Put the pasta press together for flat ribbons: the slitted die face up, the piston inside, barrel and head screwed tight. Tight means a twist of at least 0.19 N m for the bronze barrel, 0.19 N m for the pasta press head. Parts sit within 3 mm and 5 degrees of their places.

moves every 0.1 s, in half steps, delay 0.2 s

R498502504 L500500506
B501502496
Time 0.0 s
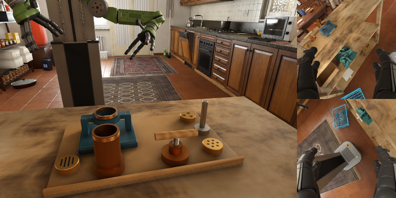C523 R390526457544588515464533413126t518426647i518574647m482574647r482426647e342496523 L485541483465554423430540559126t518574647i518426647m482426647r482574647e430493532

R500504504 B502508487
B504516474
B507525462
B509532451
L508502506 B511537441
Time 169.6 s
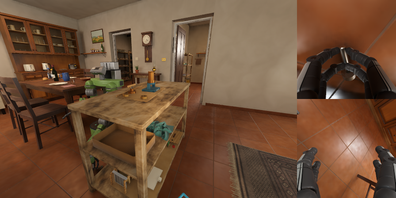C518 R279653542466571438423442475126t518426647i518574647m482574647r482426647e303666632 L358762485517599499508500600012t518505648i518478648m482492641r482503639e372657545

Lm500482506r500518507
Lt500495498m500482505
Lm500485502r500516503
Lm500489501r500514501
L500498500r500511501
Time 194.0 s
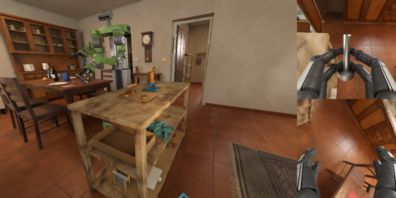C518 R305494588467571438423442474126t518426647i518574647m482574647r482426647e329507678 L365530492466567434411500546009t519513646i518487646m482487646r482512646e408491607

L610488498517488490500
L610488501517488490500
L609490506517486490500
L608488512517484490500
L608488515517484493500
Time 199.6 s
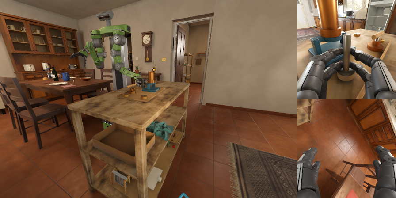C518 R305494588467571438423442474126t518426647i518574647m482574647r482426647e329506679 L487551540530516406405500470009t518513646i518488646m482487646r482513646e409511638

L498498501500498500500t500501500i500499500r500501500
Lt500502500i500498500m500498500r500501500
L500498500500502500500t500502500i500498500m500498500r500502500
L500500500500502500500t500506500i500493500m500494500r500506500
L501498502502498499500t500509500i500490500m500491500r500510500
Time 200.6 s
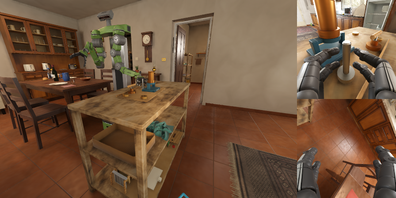C518 R305494588467571438423441474126t518426647i518574647m482574647r482426647e329506679 L487549539526522406404501473032t518524647i518476646m482477646r482524646e409509637

L500462497532518506500
L503464498532520506500
L503468498529520506500
L500472497524514505500
L499478498517510503500
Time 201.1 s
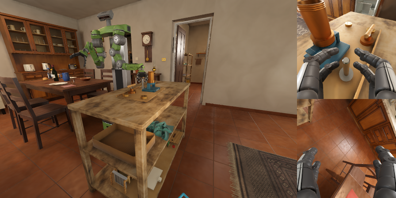C518 R305494588467571438423441474126t518426647i518574647m482574647r482426647e329506679 L486540539509549413400502491034t518525647i518475646m482475646r482525646e416502633

L500486500508506501500
hold
hold
L498500504
L496500505
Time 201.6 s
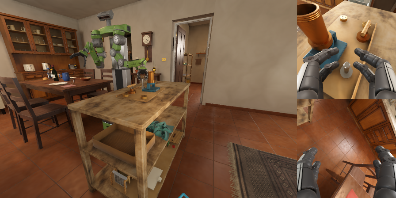C518 R305494588467571438423442474126t518426647i518574647m482574647r482426647e329506679 L486536538501560420400500499034t518525647i518475646m482475646r482525646e421499630

hold
L500498503
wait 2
Lm500509500r500491500
Lm500517495r500482495
Lm500518493r500482493
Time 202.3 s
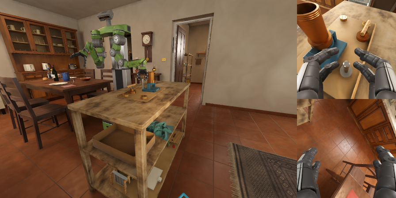C518 R305494588467571438423442474126t518426647i518574647m482574647r482426647e329506679 L486536539501560420400500499034t518525647i518475646m482475646r482525646e421499630

Lm500518492r500482492
Lm500517492r500483492
Lm500517491r500483491
hold
Lm500517492r500483492
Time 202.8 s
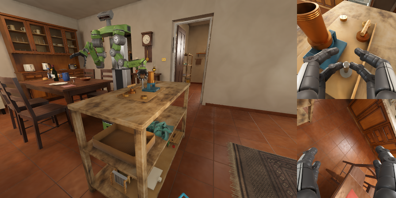C518 R305494588467571438423442474126t518426647i518574647m482574647r482426647e329506679 L486537539501560420400500499034t518525647i518475646m482487643r482513643e421499630

hold
hold
L498492501
L498486501
L500480503
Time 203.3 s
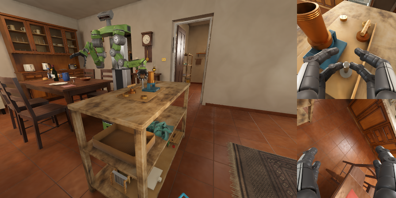C518 R305494588467571438423441474126t518426647i518574647m482574647r482426647e329506679 L486537539501560420400500499034t518525647i518475646m482487643r482513643e421499630

L501476502
L501466502
L504458502
L507454500
L509452498
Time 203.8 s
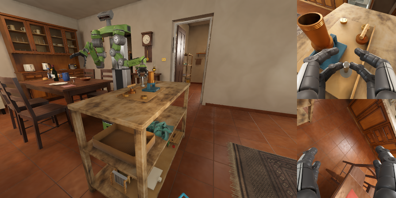C518 R305494588467571438423441474126t518426647i518574647m482574647r482426647e329506679 L486530539501560420400500499034t518525647i518475646m482487643r482513643e421498630

L512446499
L513444500
L513444500
L513444498
L513444498
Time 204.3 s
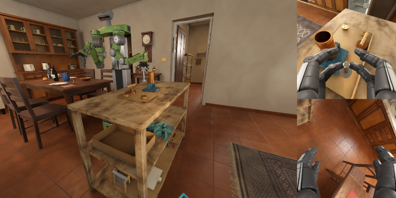C518 R305494588467571438423441474126t518426647i518574647m482574647r482426647e329506679 L490517538501560420400500499034t518525647i518475646m482487643r482513643e424494628

L514446499
L516448498
L518444497
L519448496
L521454495
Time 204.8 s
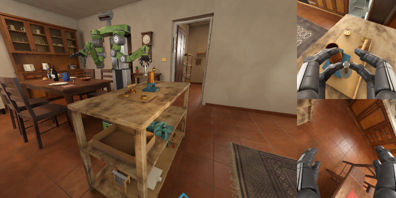C518 R305494588467571438423441474126t518426647i518574647m482574647r482426647e329506679 L494502537501560420400500499034t518525647i518475646m482487643r482513643e430489625

L522460493
L524464492
L521470492
L520478493
L514486495
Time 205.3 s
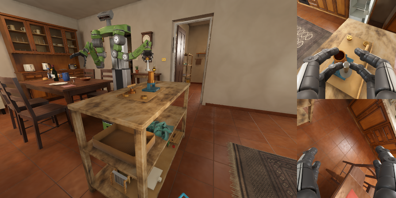C518 R305494588467571438423441474126t518426647i518574647m482574647r482426647e329506679 L501492534500560420400500499034t518525647i518475646m482487643r482513643e438483621

L509490498
L503494500
hold
hold
hold
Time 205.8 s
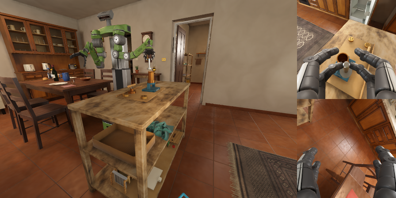C518 R305494588467571438423441474126t518426647i518574647m482574647r482426647e329506679 L504489533500560420400500499034t518525647i518475646m482487643r482513643e442481618

L499498496
L502500489
L506500481
L507500472
L508500464
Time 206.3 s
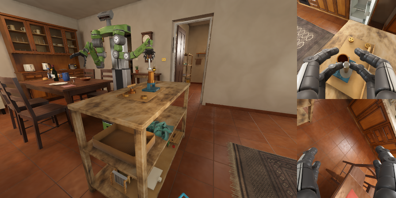C518 R305494588467571438423441474126t518426647i518574647m482574647r482426647e329506679 L504490530500560420400500499034t518525647i518475646m482487643r482513643e443481617

L509502461
L508502464
L507500470
L505500479
L503500488
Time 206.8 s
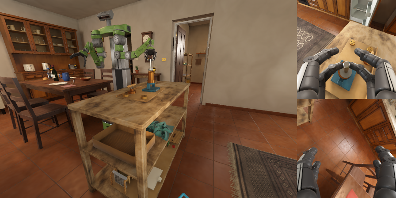C518 R305494588467571438423442474126t518426647i518574647m482574647r482426647e329506679 L507491520500560420400500500034t518525647i518475646m482487643r482513643e447480612

L501506494
L498508501
L498512504
L498512504
hold
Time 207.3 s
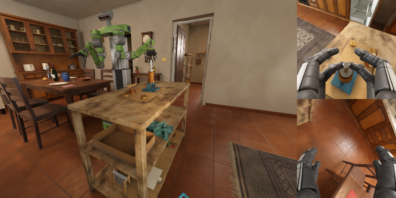C518 R305494588467571438423442474126t518426647i518574647m482574647r482426647e329506679 L508493517500560420400500499034t518525647i518475646m482487643r482513643e448480610

hold
L500496503
hold
hold
hold
